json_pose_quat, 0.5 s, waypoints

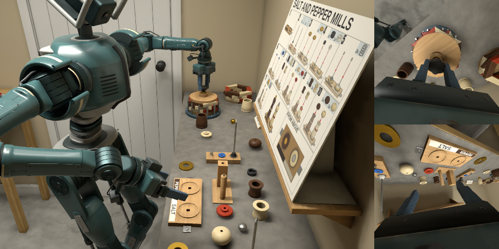R 406 -246 145, 51 60 -62, -77 64 -1, 94. L 278 541 138, 0 -1 -100, 52 85 -1, 35. Base. Camera 646 -853 662, -28 85 -45, 95 31 0
{"right": {"position": [0.406, -0.246, 0.145], "rotation": [0.395, -0.382, 0.816, 0.181], "gripper": 0.094}, "left": {"position": [0.278, 0.541, 0.138], "rotation": [0.001, -0.271, -0.962, 0.004], "gripper": 0.035}, "base": [0.000, 0.000, 0.000]}

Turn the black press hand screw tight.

{"left": {"rotation": [0.002, -0.553, -0.833, 0.003], "gripper": 0.001}}
